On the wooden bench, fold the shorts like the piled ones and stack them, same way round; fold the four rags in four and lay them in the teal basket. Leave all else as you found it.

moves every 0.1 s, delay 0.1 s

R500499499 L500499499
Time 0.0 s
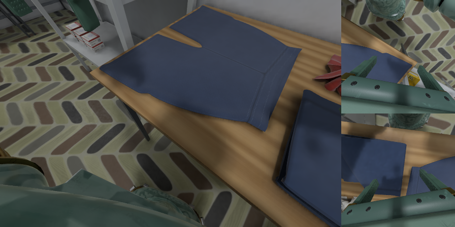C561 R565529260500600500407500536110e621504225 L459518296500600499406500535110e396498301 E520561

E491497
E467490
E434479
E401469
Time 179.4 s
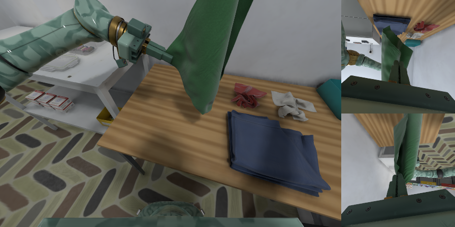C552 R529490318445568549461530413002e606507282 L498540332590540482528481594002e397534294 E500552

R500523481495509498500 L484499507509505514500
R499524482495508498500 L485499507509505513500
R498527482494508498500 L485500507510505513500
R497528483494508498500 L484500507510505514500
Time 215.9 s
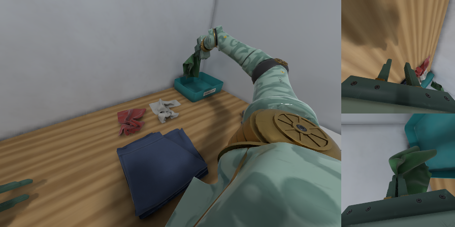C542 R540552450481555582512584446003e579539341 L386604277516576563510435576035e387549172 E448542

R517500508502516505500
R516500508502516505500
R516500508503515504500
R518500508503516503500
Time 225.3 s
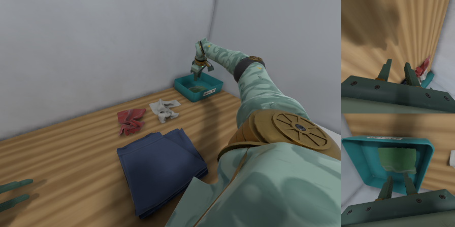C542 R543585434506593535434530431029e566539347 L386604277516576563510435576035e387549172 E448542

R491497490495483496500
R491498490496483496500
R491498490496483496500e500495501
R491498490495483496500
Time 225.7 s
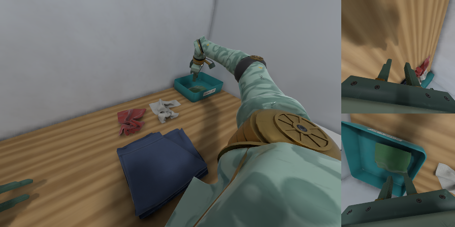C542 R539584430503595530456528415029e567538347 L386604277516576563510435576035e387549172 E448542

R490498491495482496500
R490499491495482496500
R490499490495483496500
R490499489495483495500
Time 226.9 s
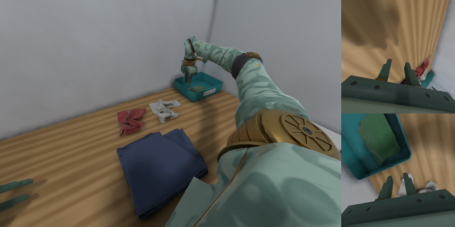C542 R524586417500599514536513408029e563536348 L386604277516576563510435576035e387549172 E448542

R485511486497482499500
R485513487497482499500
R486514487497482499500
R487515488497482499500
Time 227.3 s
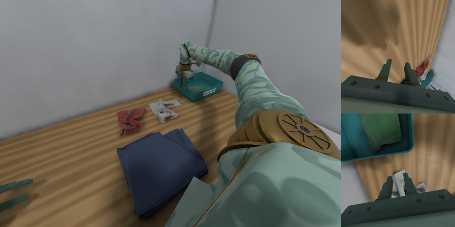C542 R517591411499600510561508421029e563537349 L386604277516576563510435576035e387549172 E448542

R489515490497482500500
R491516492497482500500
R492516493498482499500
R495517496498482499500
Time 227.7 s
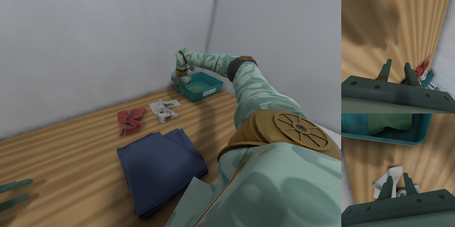C542 R512599407498600505582504443029e560539349 L386604277516576563510435576035e387549172 E448542

R498517498498482499500e493501502
R501520499498482500500
R500520499499483501500
R501518499499486500500
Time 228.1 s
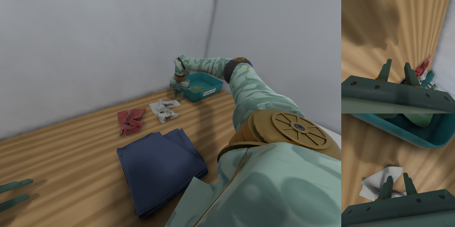C542 R511607407498600502594503465029e558540350 L386604277516576563510435576035e387549172 E448542

R501513500499490500500
R501507500500494500500
hold
hold
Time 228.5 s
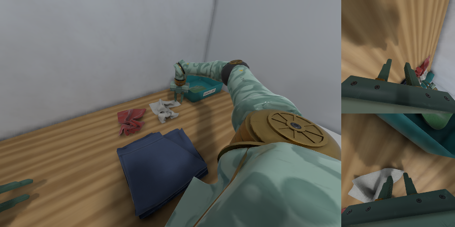C542 R511612407497600501597503478029e557543350 L386604277516576563510435576035e387549172 E448542

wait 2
R500503500
R501508501500500500503
R501511501
R501512501
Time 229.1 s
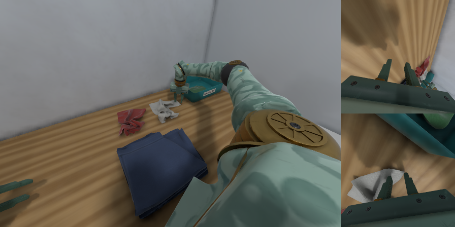C542 R511615407498600501597503477032e556544350 L386604277516576563510435576035e387549172 E448542

R500510501
R500507500
R500504500
R501502499
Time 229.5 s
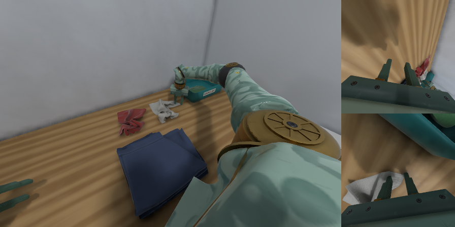C542 R511619407497600501597503477032e555545351 L386604277516576563510435576035e387549172 E448542

R501501499500500500497
R501501500500500500496
hold
R500501500500500500503
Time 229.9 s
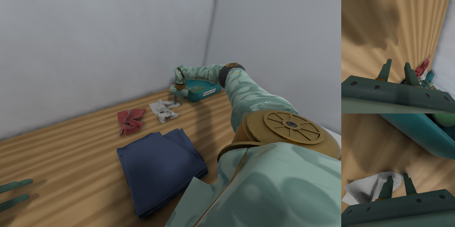C542 R511619407497600501597503477028e555545351 L386604277516576563510435576035e387549172 E448542

hold
R501501500
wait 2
R501501500500500500492
hold
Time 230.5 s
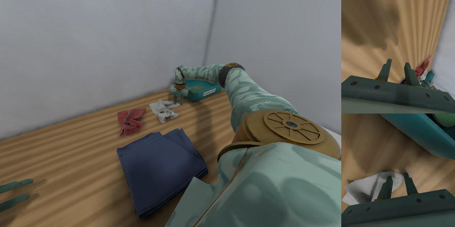C542 R511619407497600501597503477031e555545351 L386604277516576563510435576035e387549172 E448542

hold
hold
R501501500500500500492
hold
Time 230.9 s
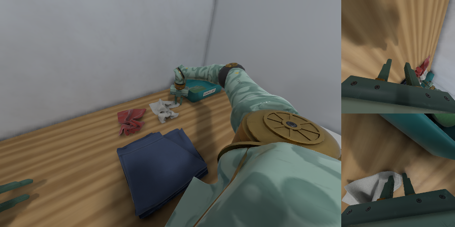C542 R511619407497600501597503477015e555545351 L386604277516576563510435576035e387549172 E448542

hold
hold
R500501500500500500494
hold
R501501499500500500497
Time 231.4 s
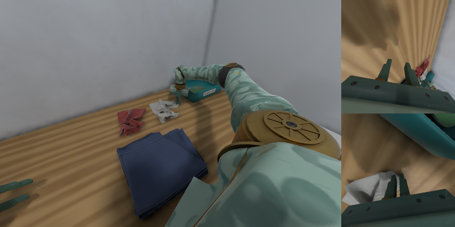C542 R511619407497600501597503477008e555545351 L386604277516576563510435576035e387549172 E448542

hold
hold
R501502500
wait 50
R500498500
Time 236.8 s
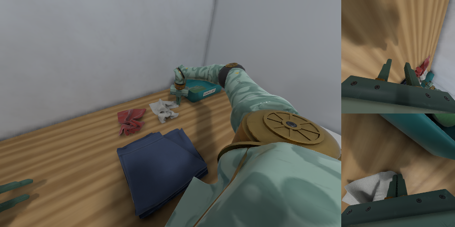C542 R511619407497600501597503477001e555545351 L386604277516576563510435576035e387549172 E448542

R500494500
R499489500
R498485499500500500495
R498483499
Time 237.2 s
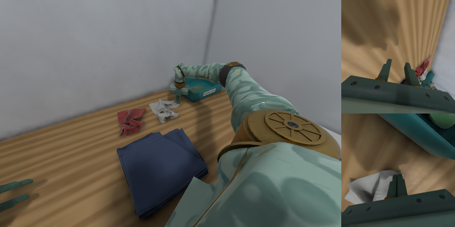C542 R511616407497600501597503477001e555544351 L386604277516576563510435576035e387549172 E448542

R498484500
R498487500
R499491499
R500495500
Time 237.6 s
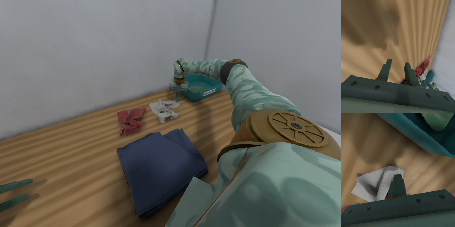C542 R510610407497600501597503477000e556542351 L386604277516576563510435576035e387549172 E448542

hold
hold
hold
R500503499500499500510
R499507498500497500520
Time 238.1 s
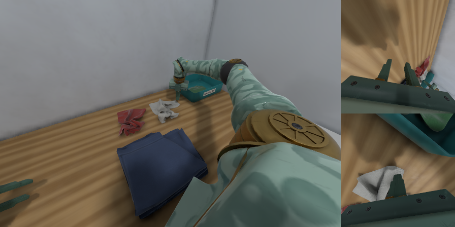C542 R510609407497600501597503478000e556542351 L386604277516576563510435576035e387549172 E448542

R497510499500494500500
R497511499500492499514
R497511498500492499500
R498511498500492500503
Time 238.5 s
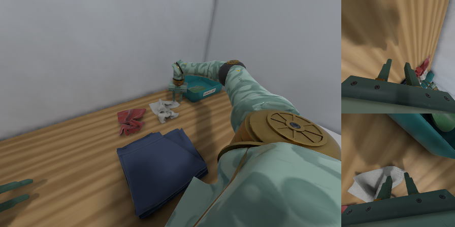C542 R509613407498600500599502485034e554543351 L386604277516576563510435576035e387549172 E448542

R499509499500494500500
R500507500
R500506500500499500500
R501505500
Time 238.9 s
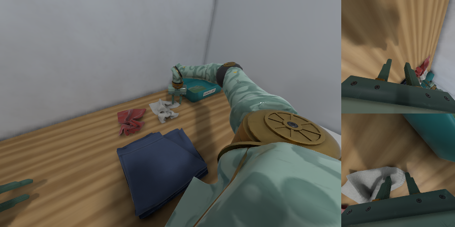C542 R508617407499600500600501494037e553545351 L386604277516576563510435576035e387549172 E448542

R501504500
R500502500
hold
hold
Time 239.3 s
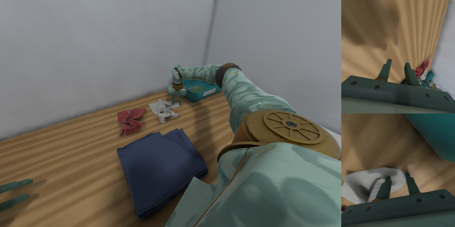C542 R508619407498600500600502494037e552545351 L386604277516576563510435576035e387549172 E448542

R499502500500500500493
R497502500500500500490
R496502500500500500490
R496502500500500500490
R496502500500500500490
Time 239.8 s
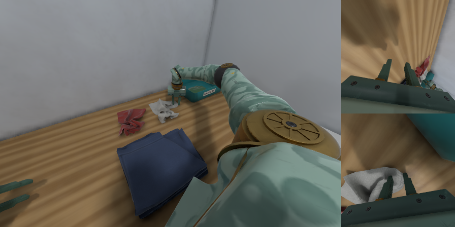C542 R507619407499600500600501494027e551546352 L386604277516576563510435576035e387549172 E448542

R496502500500500500491
R496502500
R496502500500500501495
R495501500
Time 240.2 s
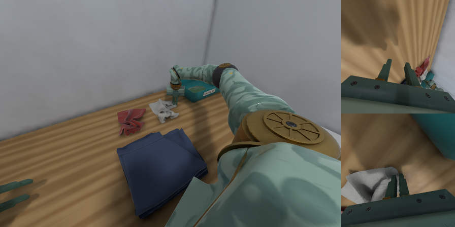C542 R505619407499600500600501494007e549546352 L386604277516576563510435576035e387549172 E448542

R496502500
hold
hold
hold
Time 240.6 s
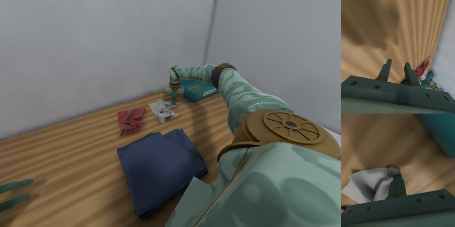C542 R504619407498600500600502494000e548546352 L386604277516576563510435576035e387549172 E448542

R505502499500500500508
R510502499500500500511
R513502499
R513502499500500500508
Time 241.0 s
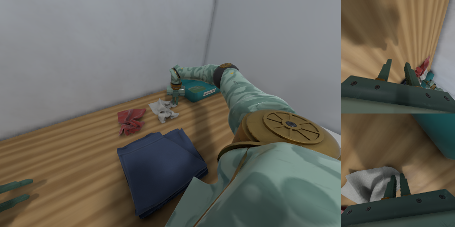C542 R506619407498600500600502494011e550546352 L386604277516576563510435576035e387549172 E448542

R513502499
R513502499500500499510
R513502499
R511502499500500500509
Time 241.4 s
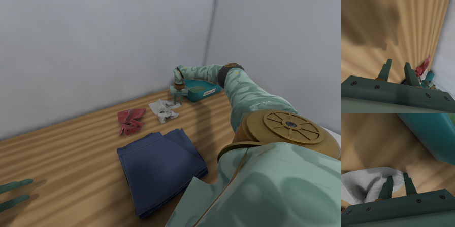C542 R511619407499600500600501494028e554545351 L386604277516576563510435576035e387549172 E448542

R511502499
R510502499
hold
R504502500
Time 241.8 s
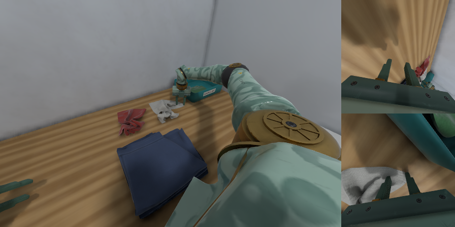C542 R515619406499600500600501494037e558545350 L386604277516576563510435576035e387549172 E448542

hold
R502502500
R501502500500500500497
R501502500500500499500
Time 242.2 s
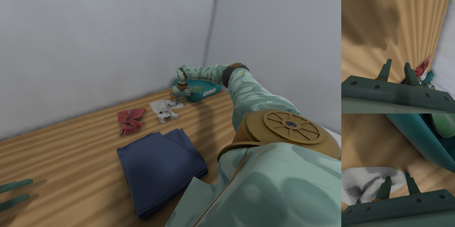C542 R515619406499600500600501494035e558545350 L386604277516576563510435576035e387549172 E448542

R501502500500500499496
R501502500500500499500
R501502500500500499496
hold
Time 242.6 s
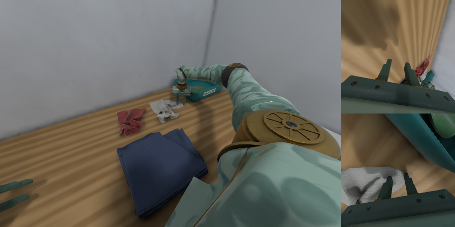C542 R515619406500600500600500494026e557545350 L386604277516576563510435576035e387549172 E448542

hold
R501502500500500500496
hold
R501502500500500500497
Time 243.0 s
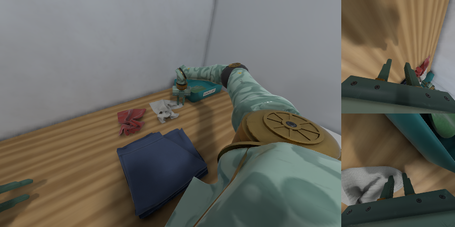C542 R515619406500600500600500494023e557545350 L386604277516576563510435576035e387549172 E448542

hold
hold
hold
R501502500500500500496
hold
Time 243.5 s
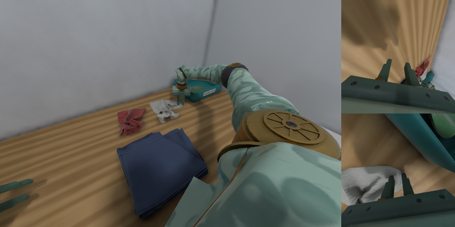C542 R515619406500600500600500494016e557545350 L386604277516576563510435576035e387549172 E448542

hold
hold
R501502500500500500495
hold
R501502500500500500497
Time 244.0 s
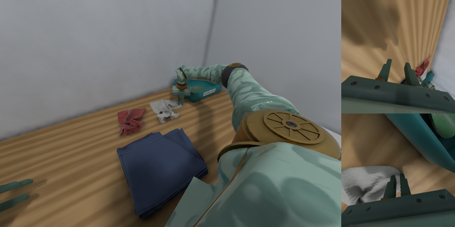C542 R515619406500600500600500494011e557545350 L386604277516576563510435576035e387549172 E448542

hold
R501502500500500500504
hold
R501502500500500499497
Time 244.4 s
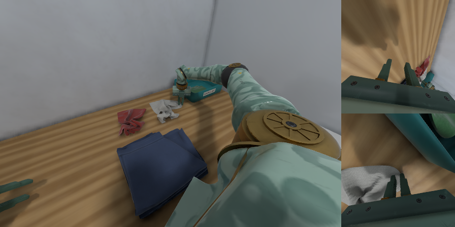C542 R515619406500600500600500494011e557545350 L386604277516576563510435576035e387549172 E448542

hold
R501502500500500500497
R501502499500500500497
hold
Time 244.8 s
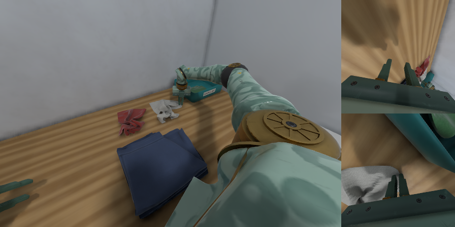C542 R515619406500600500600500494000e557545350 L386604277516576563510435576035e387549172 E448542

R501502500500500500508
hold
hold
R501502500500500500495
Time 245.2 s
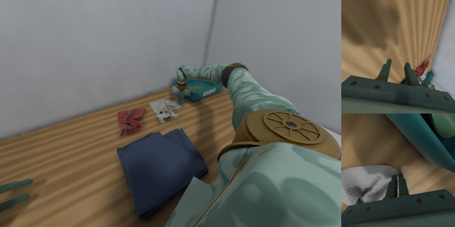C542 R515619406500600500600500494006e557545350 L386604277516576563510435576035e387549172 E448542

hold
hold
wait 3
R501502500500500500513
hold
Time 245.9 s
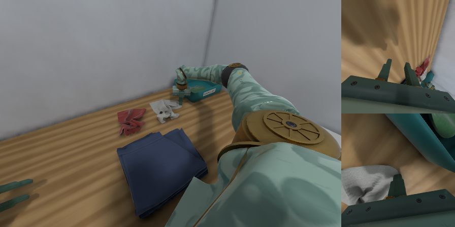C542 R515619406500600500600500494000e557545350 L386604277516576563510435576035e387549172 E448542

hold
hold
hold
hold
hold
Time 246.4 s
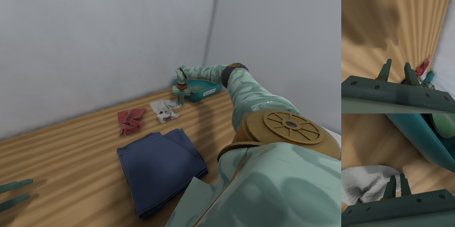C542 R515619406500600500600500494013e557545350 L386604277516576563510435576035e387549172 E448542

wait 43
R502502500500500499513
hold
hold
hold
R501501500500501500510
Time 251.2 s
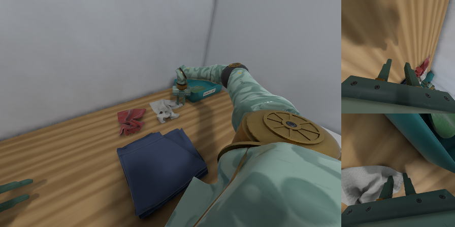C542 R515619406500600500600500494025e557545350 L386604277516576563510435576035e387549172 E448542

R501500500500503500500
R500498500500507500504
R501494499500511500500
R501492499500514500500
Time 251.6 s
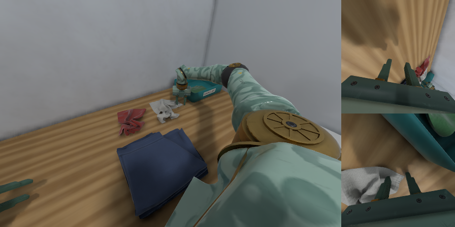C542 R515619406500600500599500489039e558545350 L386604277516576563510435576035e387549172 E448542

R500493500500516500500
R500495501500516500500
R500496501500516500500
R500497501500515500500
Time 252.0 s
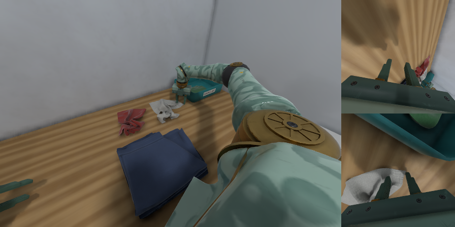C542 R515616406500600500594500467039e558544350 L386604277516576563510435576035e387549172 E448542

R500497501500515500500
R500498501500516500503
R499498502501516500500e498497501
R499498502501515500500
